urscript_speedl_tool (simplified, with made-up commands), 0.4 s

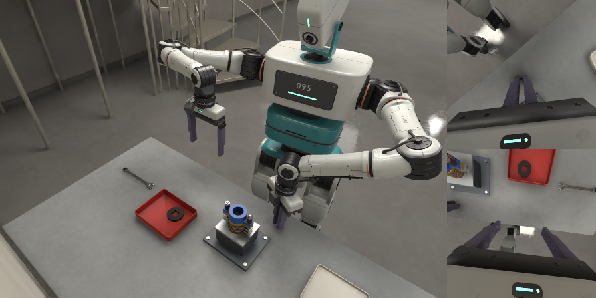R -56 634 800, 0 100 0, -78 0 62, 116. L 189 807 599, 0 100 0, 37 0 -93, 12. Base. Camera 1671, 0 63 78, 100 -1 0

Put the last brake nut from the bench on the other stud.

right: speedl(in_tool([0.000, 0.000, 0.000, 0.00, 0.00, 0.00]), a=5)
right: rq_move(24)
left: speedl(in_tool([0.000, 0.000, -0.054, 0.00, 0.00, -0.07]), a=5)
left: rq_move(255)
set_base([0.000, 0.000, 0.000])
